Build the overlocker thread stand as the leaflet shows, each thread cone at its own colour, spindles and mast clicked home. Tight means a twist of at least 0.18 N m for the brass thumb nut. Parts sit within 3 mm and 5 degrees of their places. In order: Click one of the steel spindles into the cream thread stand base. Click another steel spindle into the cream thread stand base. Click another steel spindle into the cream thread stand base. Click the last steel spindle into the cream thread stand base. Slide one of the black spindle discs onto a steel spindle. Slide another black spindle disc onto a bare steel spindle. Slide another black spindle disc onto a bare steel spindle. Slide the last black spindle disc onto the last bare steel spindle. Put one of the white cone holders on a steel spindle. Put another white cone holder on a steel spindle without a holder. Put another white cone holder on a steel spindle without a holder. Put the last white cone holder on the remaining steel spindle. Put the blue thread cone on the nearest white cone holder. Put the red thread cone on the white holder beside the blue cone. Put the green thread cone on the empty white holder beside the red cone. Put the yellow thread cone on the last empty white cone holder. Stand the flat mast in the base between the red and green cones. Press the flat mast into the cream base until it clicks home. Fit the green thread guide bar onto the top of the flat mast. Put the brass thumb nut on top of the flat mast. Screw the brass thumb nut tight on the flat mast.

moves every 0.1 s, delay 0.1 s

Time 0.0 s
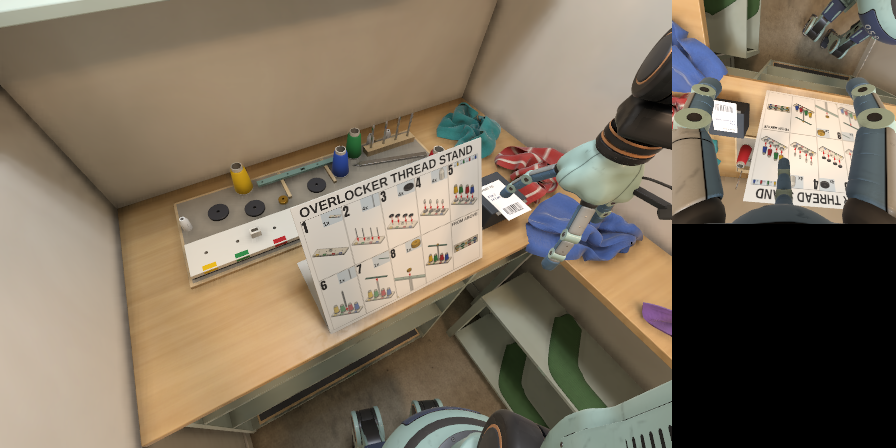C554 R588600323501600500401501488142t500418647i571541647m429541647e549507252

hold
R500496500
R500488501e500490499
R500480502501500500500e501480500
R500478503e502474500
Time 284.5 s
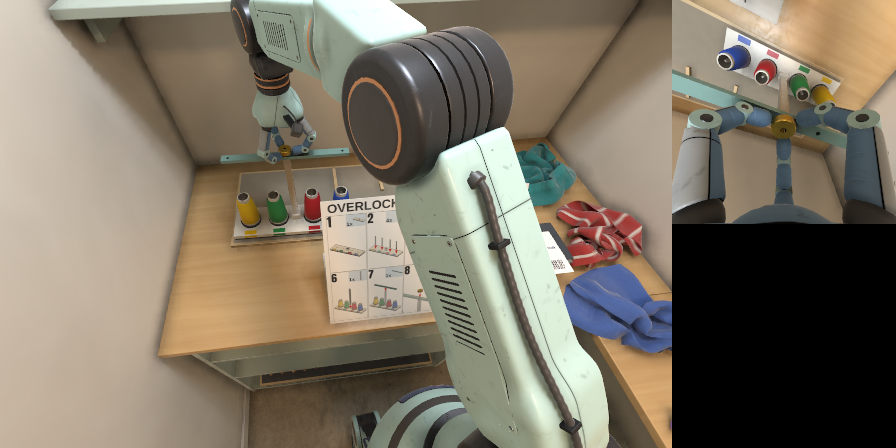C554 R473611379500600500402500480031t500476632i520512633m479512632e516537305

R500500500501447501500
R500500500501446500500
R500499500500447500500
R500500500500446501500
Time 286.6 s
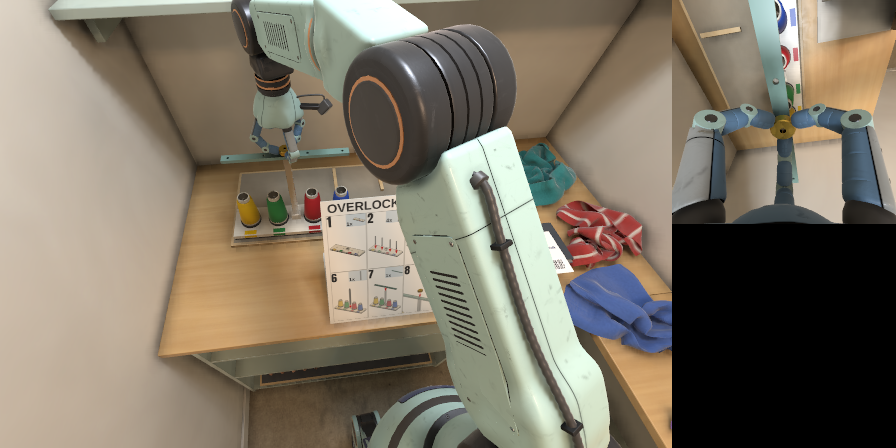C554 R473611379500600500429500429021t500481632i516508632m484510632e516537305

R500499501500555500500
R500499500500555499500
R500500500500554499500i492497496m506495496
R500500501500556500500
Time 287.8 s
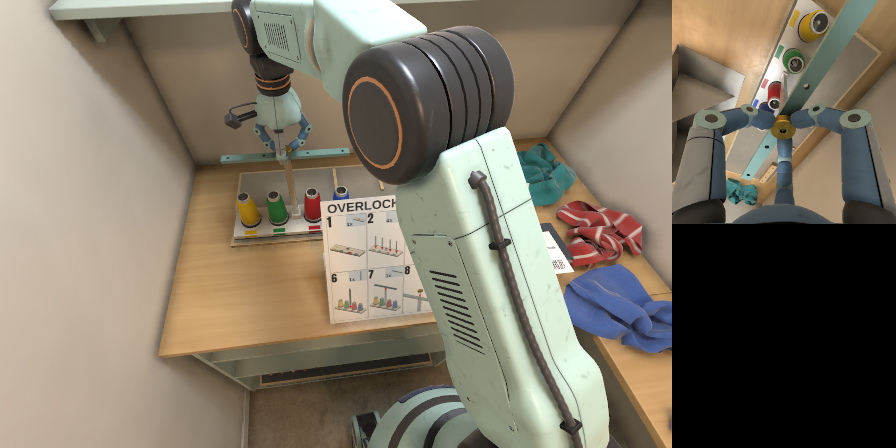C554 R473611379500600500515500599021t500481632i516508632m485510632e516537305

R501500499500555500500
R501500499500555500500
R500500499499554500500
R500500499499555500500i492498495
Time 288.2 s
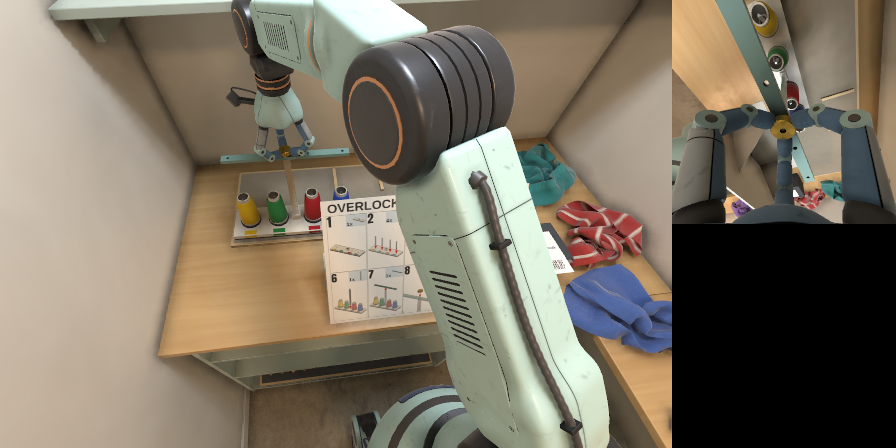C554 R473611379500600500583500555021t500481632i516508632m485510632e516537305

R500500499500554499500
R500500499500555499500
R500500499500555500500
R500500499500553500500
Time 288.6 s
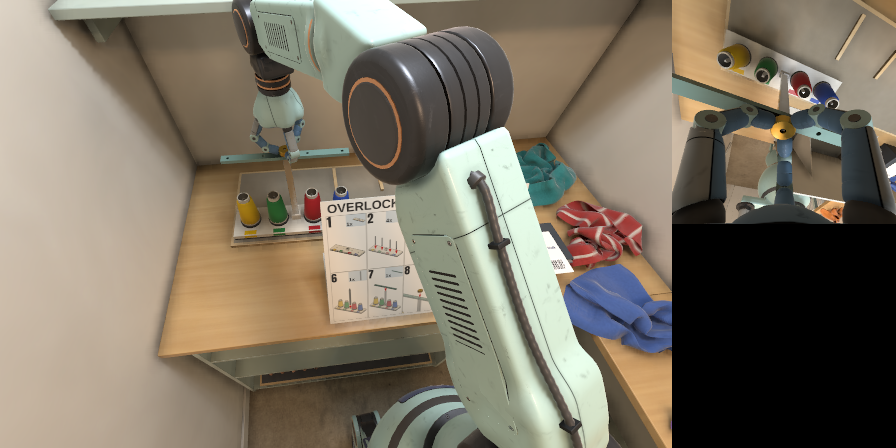C554 R473611379500600500597500476021t500481632i516508632m484510632e517537305

R499499499500549499500
R499499499500540499500
R499500500500522500500
R499500500500508500500
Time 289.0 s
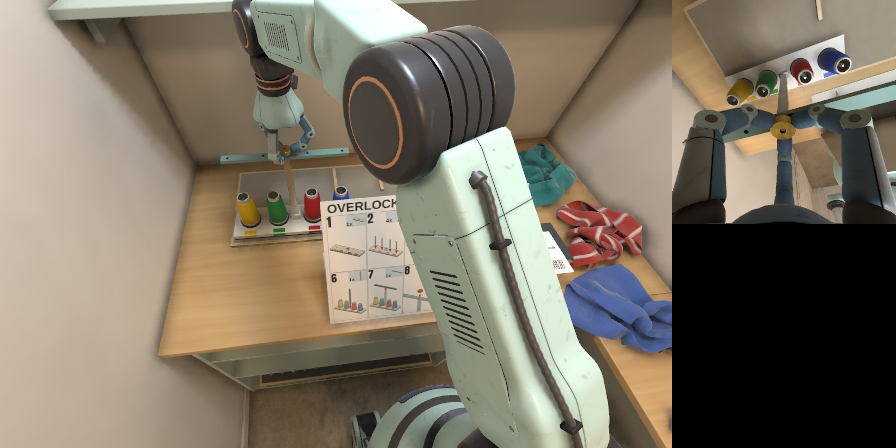C554 R473611379500600500569500428021t500481632i516508632m484510632e516537305

hold
hold
R499499499500499500500t500503498i494499497m505497497
R499499499500497500500t500501499i498500499m502499499
R499500500500491500500t500499500i501500500m499500500
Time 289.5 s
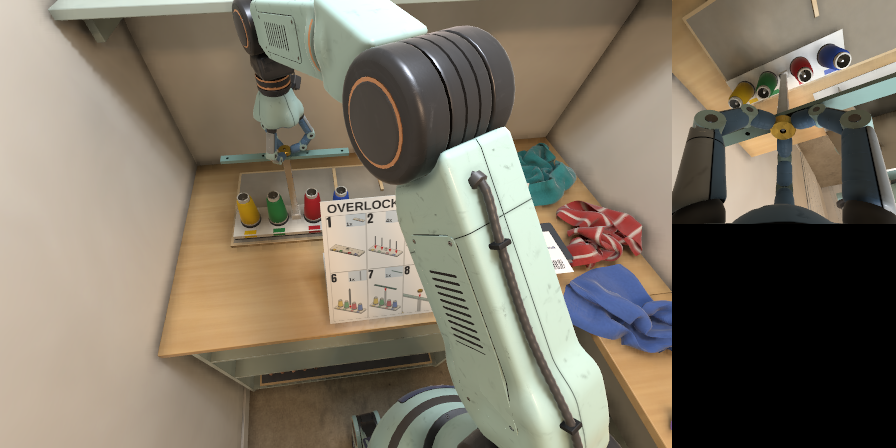C554 R473611379500600500568500427021t500481632i516508632m484510632e516537305

R500500500500483500500t500497500i502501500m497501500
R500500500500467500500t500496500i503501500m497502500
R500500500500453500500
R500500500500448501500t500499500i502501500m498501500
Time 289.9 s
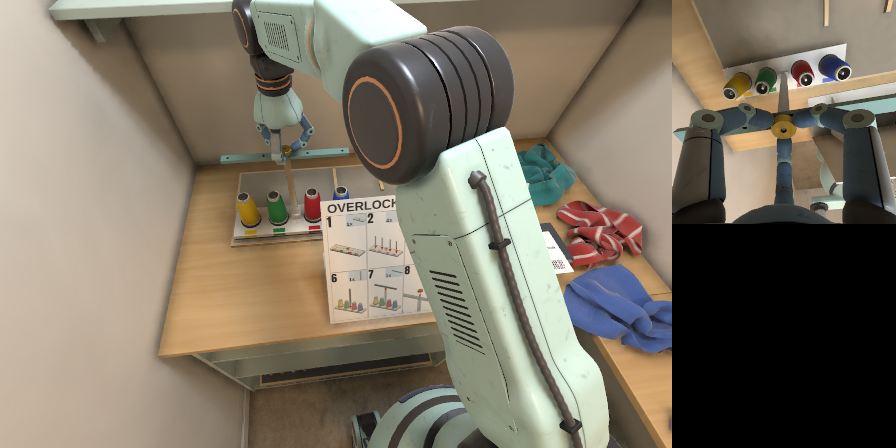C554 R473611379500600500591500458027t500477632i519510632m482511632e516537305

R500500500500447501500i502502500
R500500500501446501500t500500501
R500500500501446501500m499500500
R500499500500446500500
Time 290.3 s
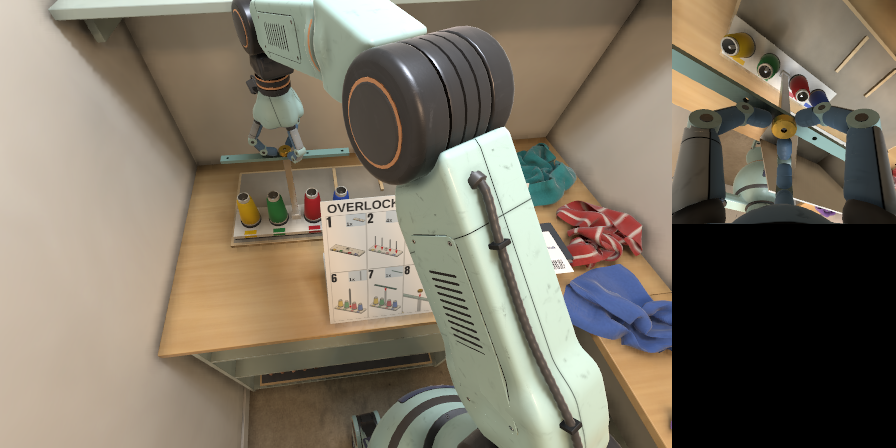C554 R473611379500600500593500537031t500477632i521511632m480512632e516537305

R500499500500447500500
R500500500500446501500
R500500500500446501500
R500500500500447500500
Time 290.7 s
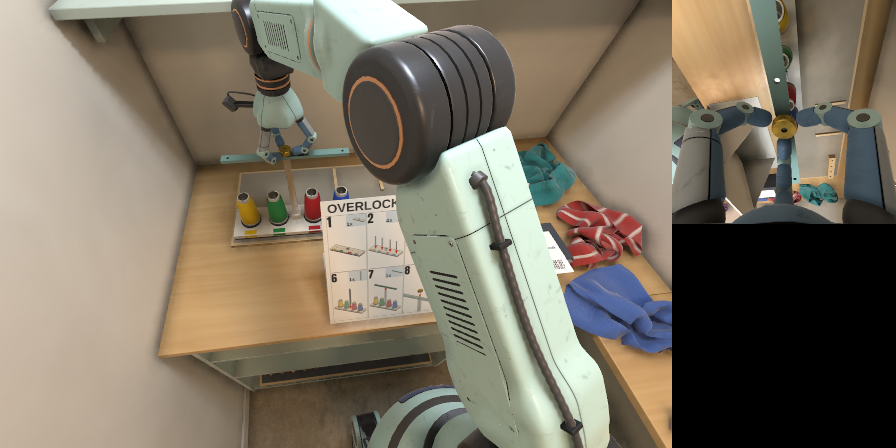C554 R473611379499600500537500593031t500477633i521512632m480512632e517537305

R500500500500446500500
R500500500500446500500
R500500500500446501500
R500500500500446501500
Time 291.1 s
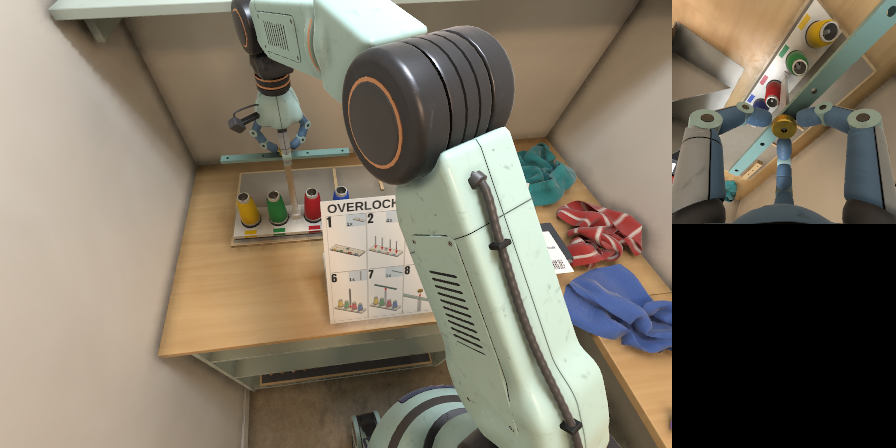C554 R473611379500600500457500590031t500477633i521512632m480512632e516537305

R500500500500446500500
R500500500500446500500
R500500500500447501500
R500500500500446501500
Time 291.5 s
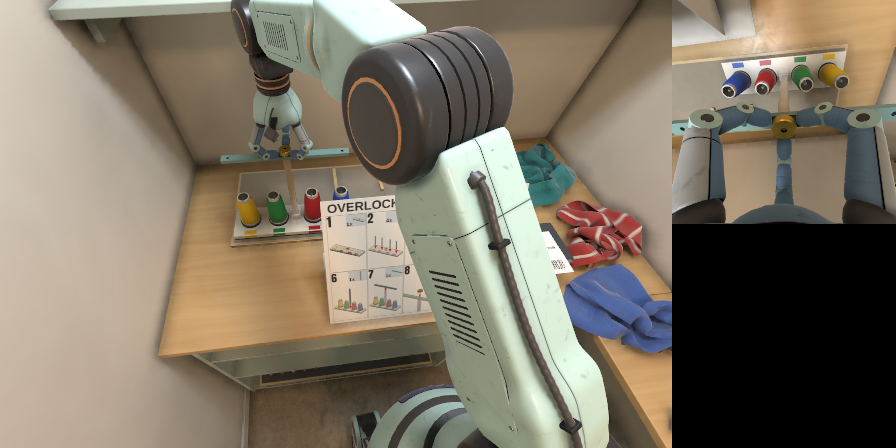C554 R473611379500600500405500532031t500477633i521512632m480512632e516537305

R500500500501445501500
R500500500501445500500
R500499500500446500500
R500500500500447500500
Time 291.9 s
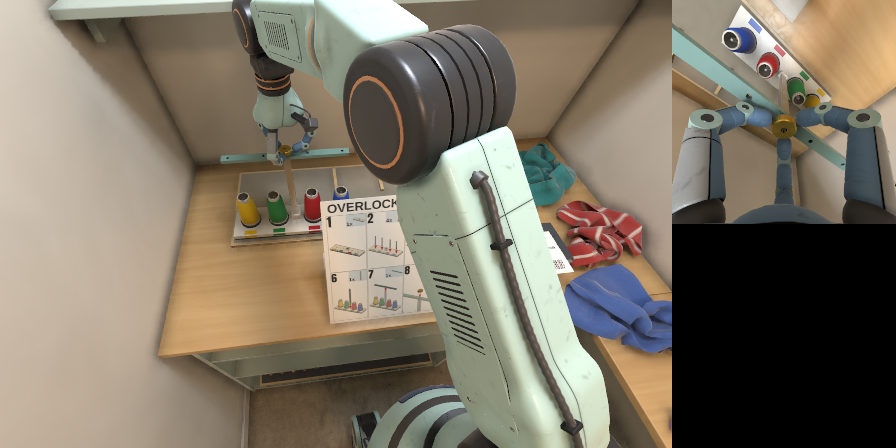C554 R473611379500600500412500452031t500477633i521512632m480512632e516537305

R500500500500446501500
R500500500500446501500
R500500500500447500500
R500500500501447500500
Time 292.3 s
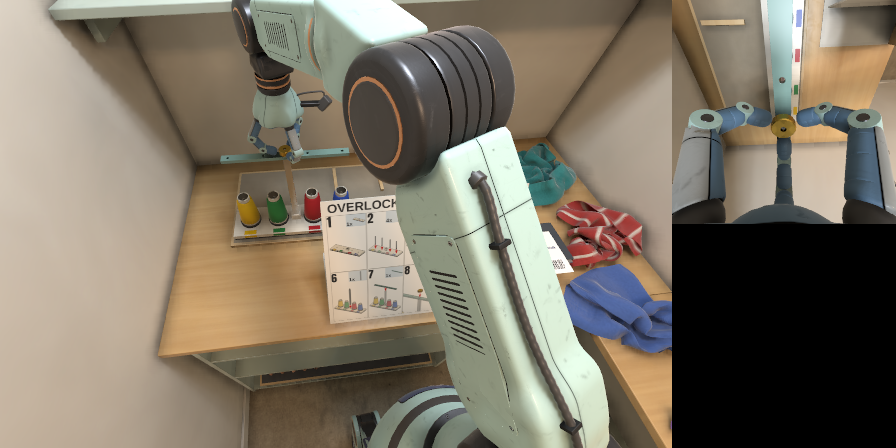C554 R473611379500600500475500403031t500477633i521512632m480512632e516537305

R500500500500450501500
R500500500500469501500
hold
hold
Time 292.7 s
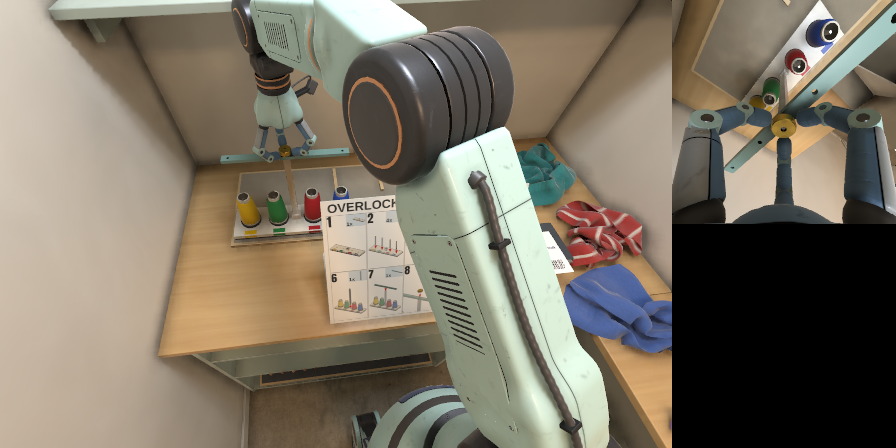C554 R473611379500600500533500405031t500477633i521512632m480512632e516537305

hold
Rt500505500i496498500m504497500
R500501500500502500500
R500501500500509500500t500505500i496498500
R501500500500518499500t500499500i496498500m504498500
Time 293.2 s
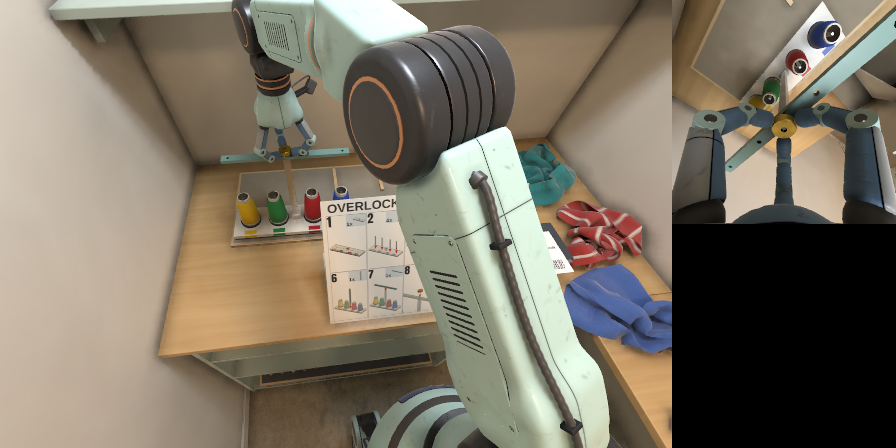C554 R473611379500600500530500404024t500480633i518510632m482510633e516537305

R501500500500533499500i499500500m501500500
R500500500500547500500t500502498i497499498m503498498
R500500500500553500500t500505497i495498496m505496496
R500500500500554500500t500506497i493496495m507495495
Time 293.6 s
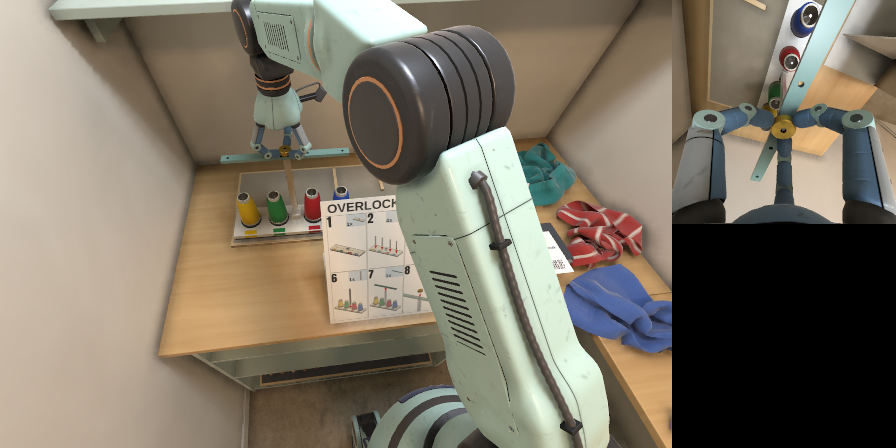C554 R473611379500600500474500404023t500480632i517509632m484510633e516537305

R500500500499554499500
R500499500499555499500t500504498i494497497
R500499501500556500500
R501500500500555500500
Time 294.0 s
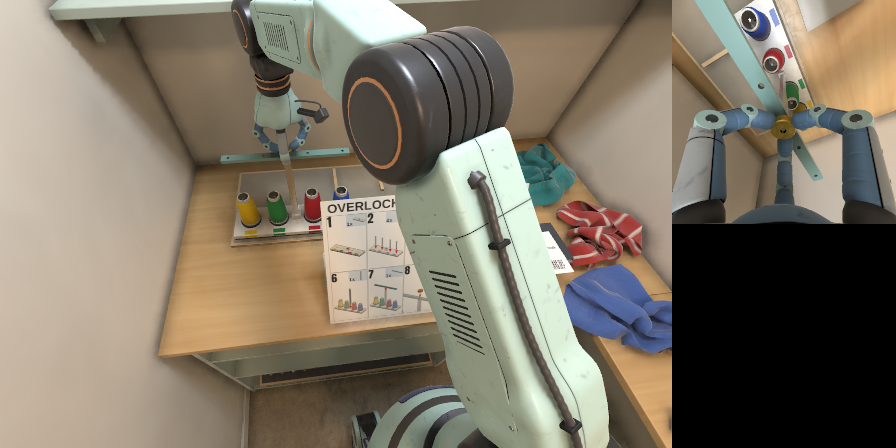C554 R473611379500600500411500455021t500481632i516509632m485510632e516537305

R501500500500554499500
R500500500500556499500
R500500500500555500500
R501499500499554500500
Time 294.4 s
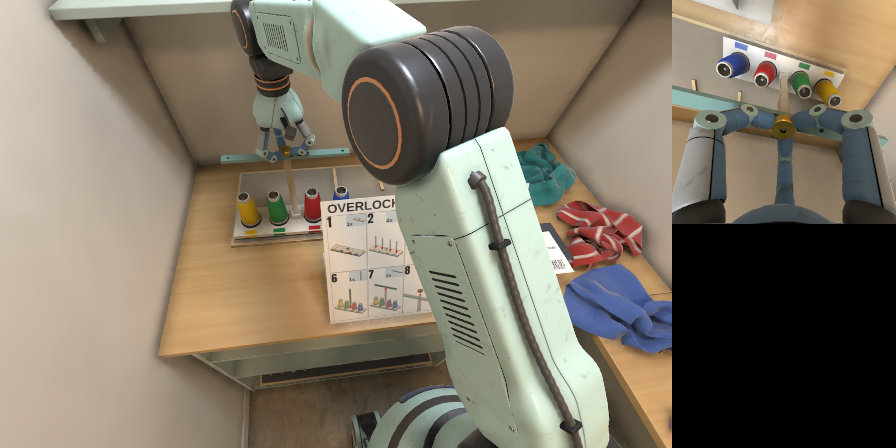C554 R473612379500600500406500535021t500481632i516509632m485510632e516537305

R501499500499555500500
R500500500500555500500
R501500499500556499500
R501500499500555499500
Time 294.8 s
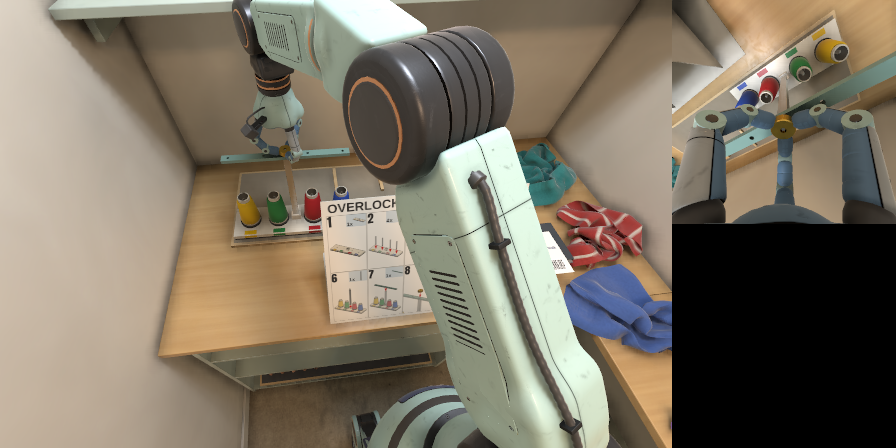C554 R473612379500600500463500593021t500481632i516509632m485510632e516537305

R500500500500555500500
R500499499500555500500
R500500499500554499500
R500500500500554499500
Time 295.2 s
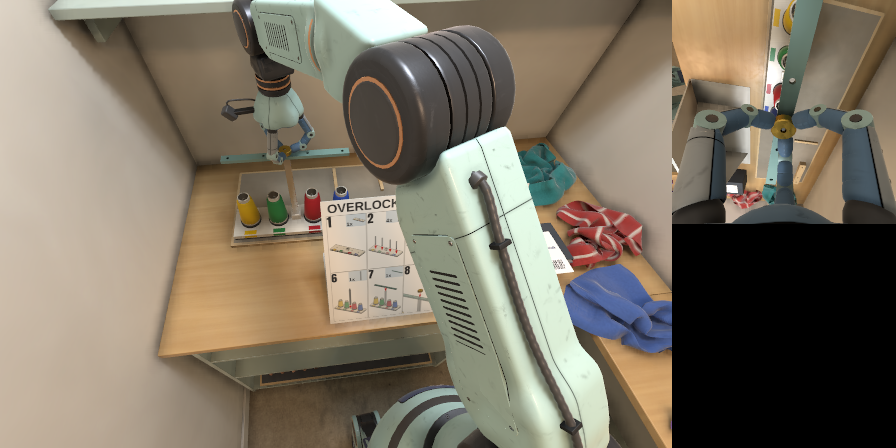C554 R473612379500600500545500589021t500481632i516509632m485510632e516537305

R500500500500555500500
R500500499500555500500
R500500499500554500500m504494497
R500500500500555499500
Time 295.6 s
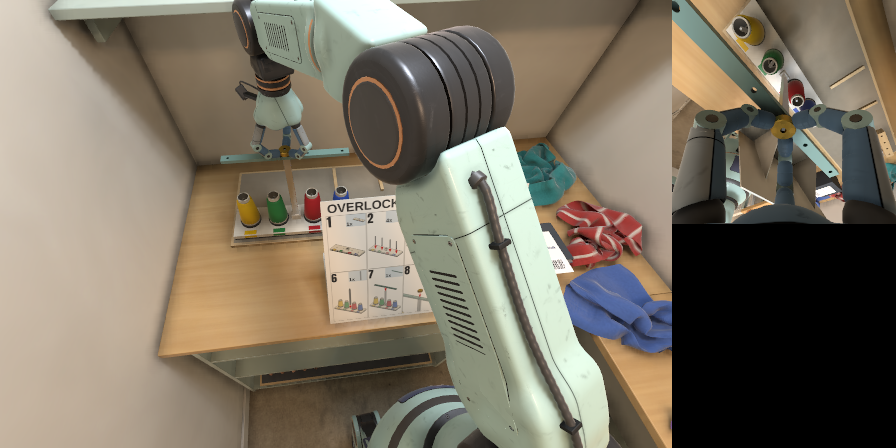C554 R473612379500600500593500538021t500481632i516509632m485510632e516537305

R500500500500555499500
R499500500500555500500
R500500500500549500500
R500500500500540499500
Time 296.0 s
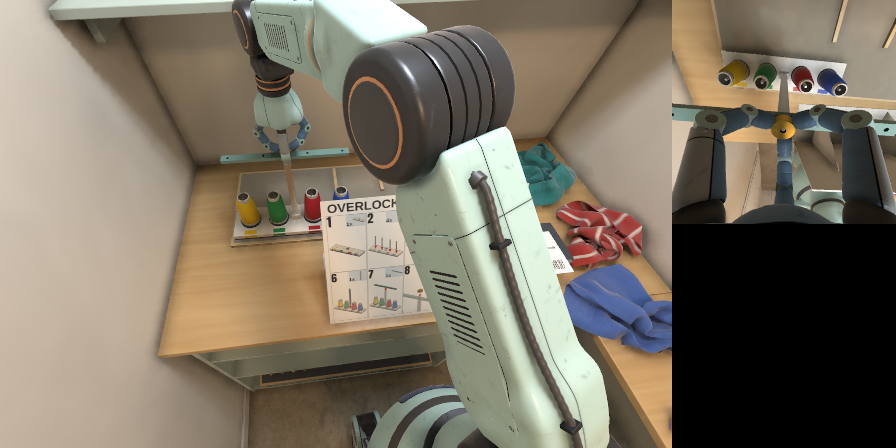C554 R473612379500600500586501449021t500481632i516509632m485510632e516537305

R499500500500523499500
R499500500500508500500
hold
hold
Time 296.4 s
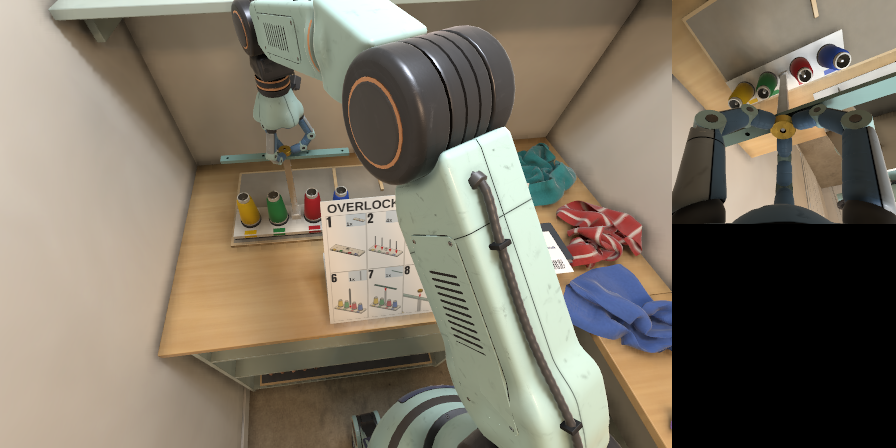C554 R473612379500600500568500426021t500481632i516509632m484510632e516537305

R500500500500499500500t500502498i497499498m503497498
R500500500500498500500t500499500i499500500m501500500
R500500500500491500500t500498500i502501500m498501500
R499500500500482500500t500496500i504502500m496502500
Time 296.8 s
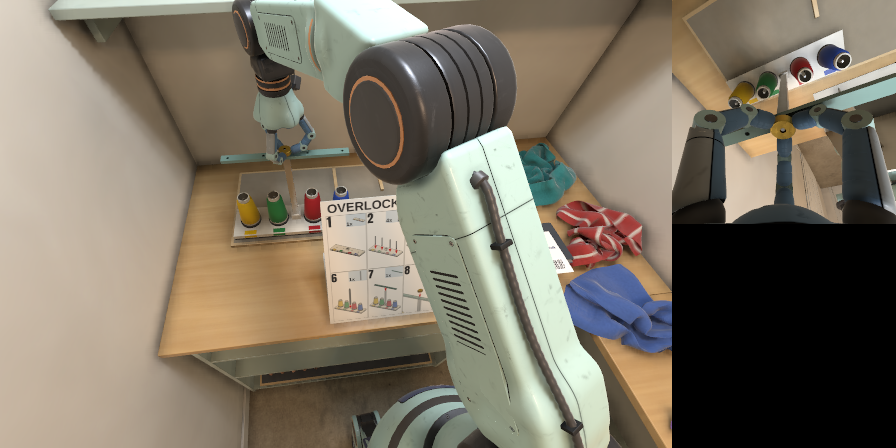C554 R473612379500600500570500429023t500480632i516509632m484510633e516537305

R499500500500467500500
R500500500500453500500t500498500
R500500500500447501500
R500500500500445501500m499500500
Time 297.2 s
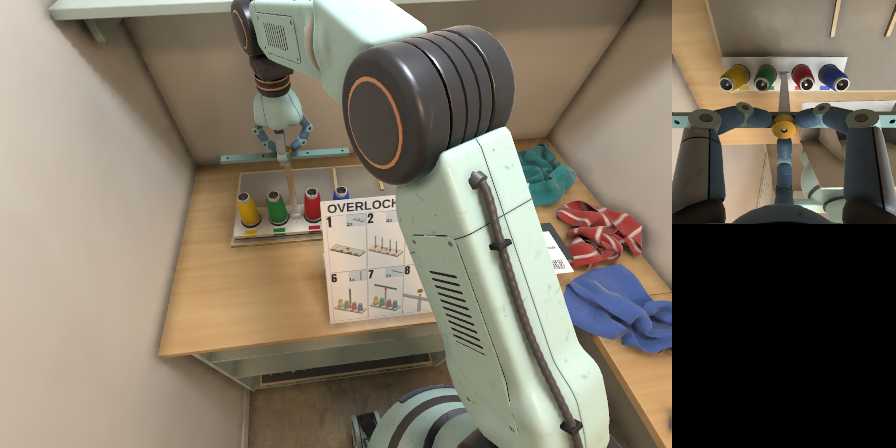C554 R473612379500600500597500477030t500476632i520511632m481512632e516537305

R501500500500446500500
R500500500500445500500m499500500
R500500500500445501500
R500500500500446501500
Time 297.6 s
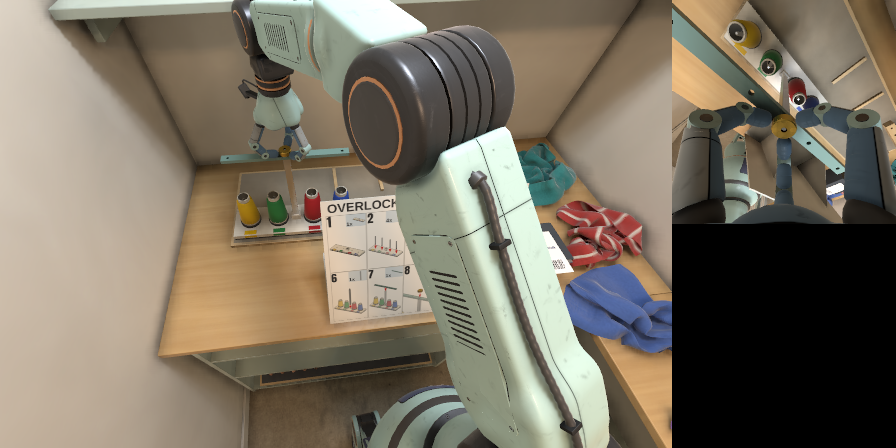C554 R473612379500600500582500557031t500476632i520511632m480512632e516537305

R500499500500446500500i501501501
R500499500500444500500
R500500500500445501500
R500500501500445501500
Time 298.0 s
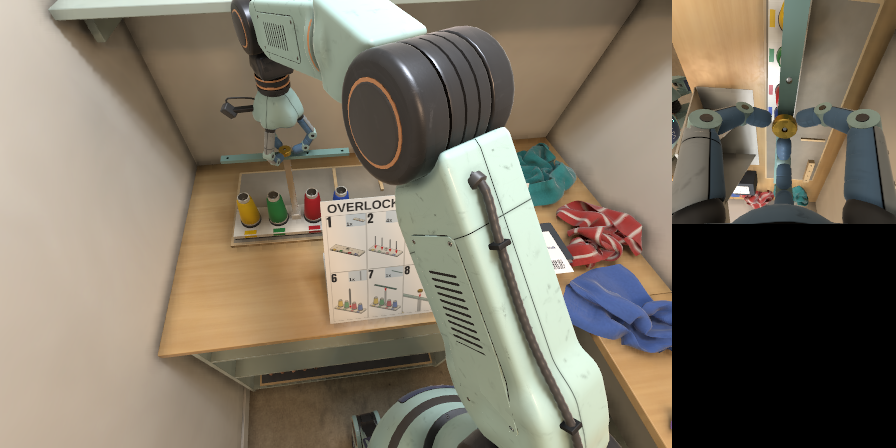C554 R473611379500600500513500599031t500476632i521512633m479512633e516537305

R500500501500446501500
R500500500500446500500
R500500500501446500500
R500500500500446501500
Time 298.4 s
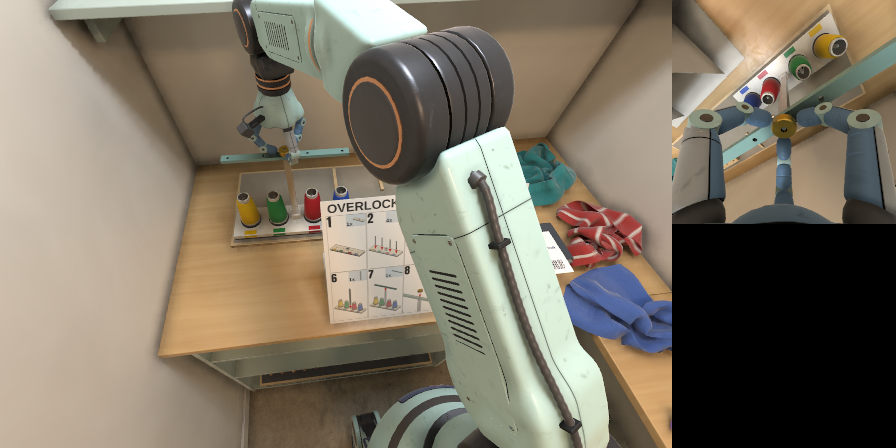C554 R473611379500600500436500577031t500476632i521512633m479512633e516537305

R500500500500446501500
R500500500500446500500
R500500500500445500500
R500500500500445501500
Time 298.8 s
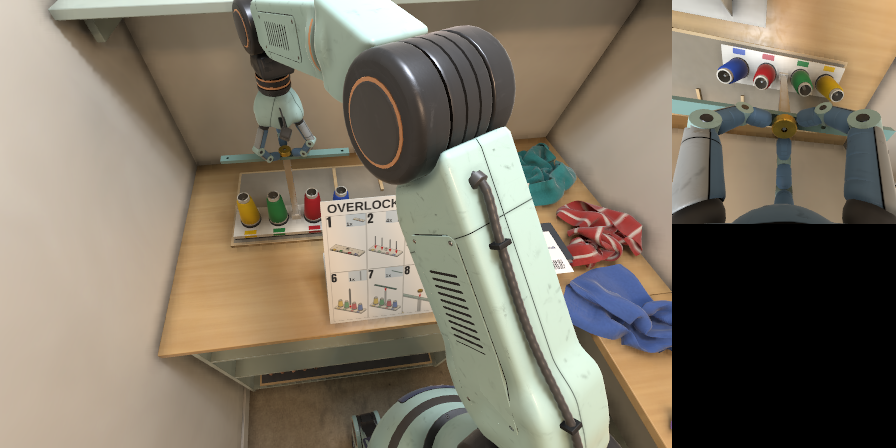C554 R473611379500600500400500505031t500476632i521512633m479512633e516537305

R500500500500445501500
R500500500501445500500
R500500500501446500500
R500500499500445501500
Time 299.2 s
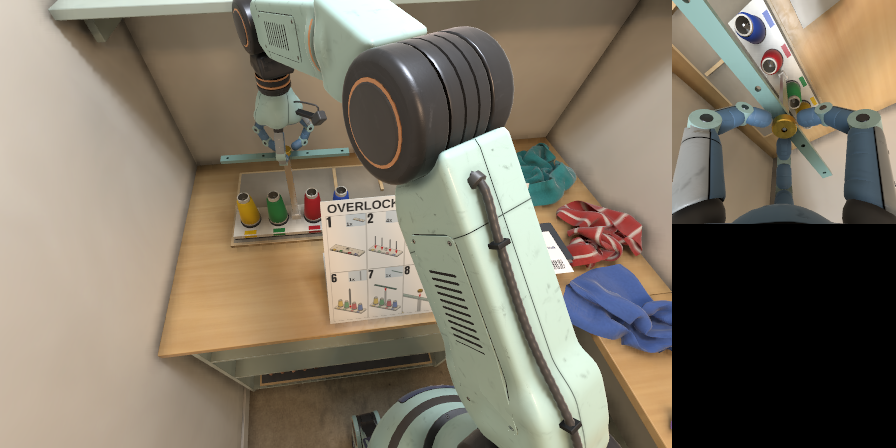C554 R473611379500600500429500429031t500476632i521512633m479512633e516537305

R500500500500446501500
R500500500500448500500
R500500500500467500500
hold
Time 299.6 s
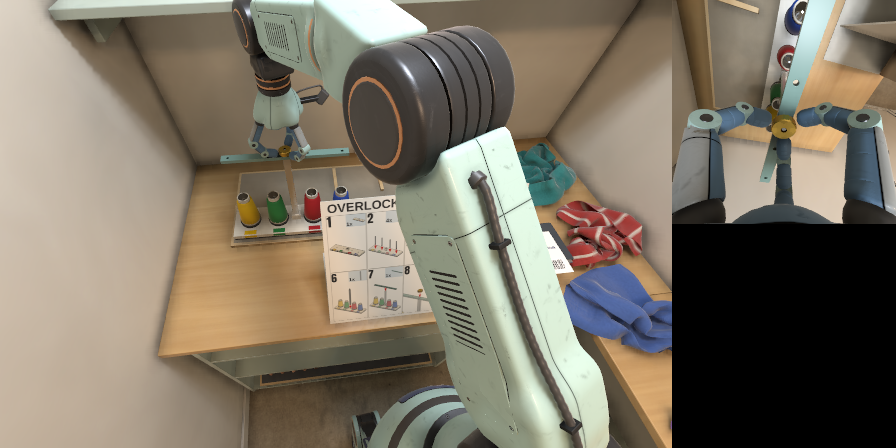C554 R473611379500600500498500400031t500476632i521512633m479512633e516537305

hold
hold
Rt500505501i495497500m504498500
R500500500500502500500
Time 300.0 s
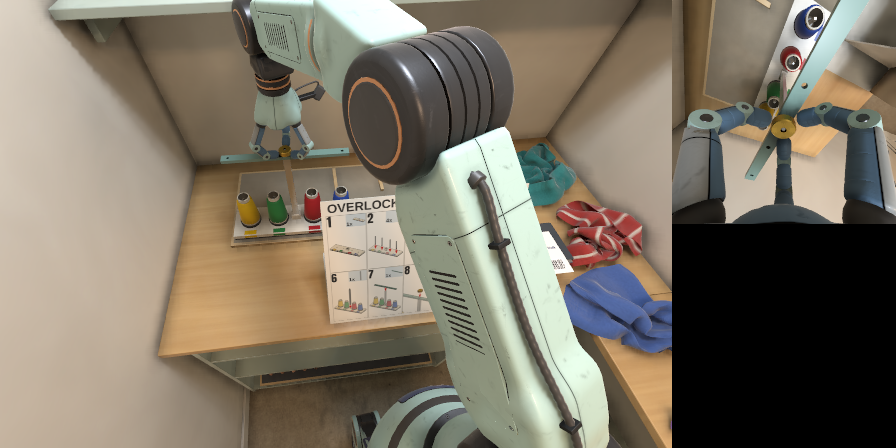C554 R473611379500600500501500400030t500477632i520512633m480511633e516537305

R500500500500508500500m504498500
R500500500500517500500t500501500i495497500m504497500
R500500500500533500500t500501498i497498498m502498498
R500500500500548499500t500505496i492496494m507495495
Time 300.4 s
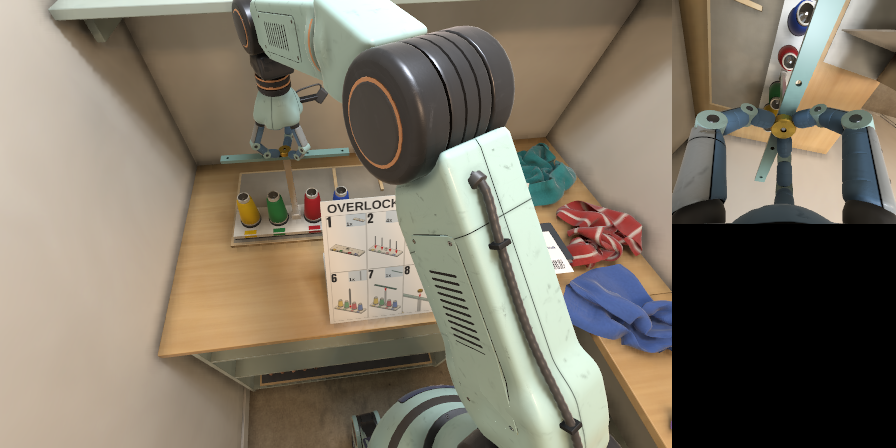C554 R473611379500600500473500404023t500480633i516509634m483510633e516537305

R500500500500554499500t500508494i488494491m511493492
R500500501500554500500t500509494i488494491m512492491
R500499500500555500500t500510495i487493491m512492491
R500499500500555499500t500510495m512491491
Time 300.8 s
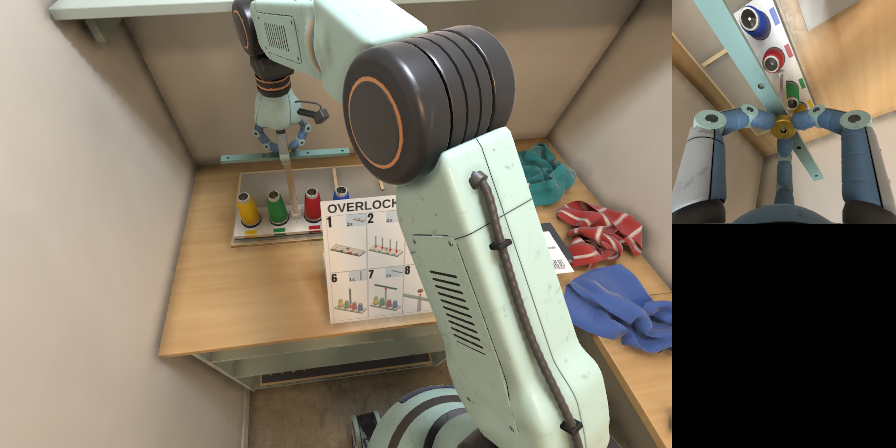C554 R473612379500600500411500454020t500481631i515509632m485510631e516537305

R500499500499555499500i487492491
R501499500499556500500
R501499500500555500500
R501499500500555499500
